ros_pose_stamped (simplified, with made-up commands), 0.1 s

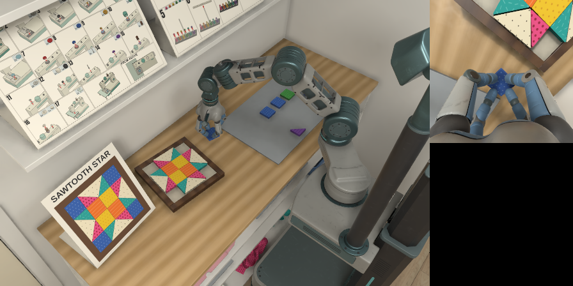R 604 63 71, -1 0 -100, 96 -29 0, 29, tips 0 -24 158, 23 0 158, 0 25 158, -25 0 158. Base. Camera -102 852 1229, 43 -49 -76, -76 -65 -1
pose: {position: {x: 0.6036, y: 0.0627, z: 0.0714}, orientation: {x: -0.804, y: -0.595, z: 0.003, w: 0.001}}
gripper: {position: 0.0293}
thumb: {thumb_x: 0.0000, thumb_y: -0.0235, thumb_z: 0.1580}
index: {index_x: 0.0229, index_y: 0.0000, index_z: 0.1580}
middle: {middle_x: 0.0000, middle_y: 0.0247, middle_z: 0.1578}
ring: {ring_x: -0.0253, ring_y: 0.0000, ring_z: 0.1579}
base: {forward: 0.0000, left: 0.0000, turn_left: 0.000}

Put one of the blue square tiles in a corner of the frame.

pose: {position: {x: 0.6335, y: 0.1247, z: 0.0718}, orientation: {x: -0.778, y: -0.628, z: -0.002, w: 0.001}}
gripper: {position: 0.0142}
thumb: {thumb_x: 0.0000, thumb_y: -0.0196, thumb_z: 0.1564}
index: {index_x: 0.0159, index_y: 0.0000, index_z: 0.1549}
middle: {middle_x: 0.0000, middle_y: 0.0187, middle_z: 0.1553}
ring: {ring_x: -0.0191, ring_y: 0.0000, ring_z: 0.1553}
base: {forward: -0.0001, left: 0.0000, turn_left: 0.000}
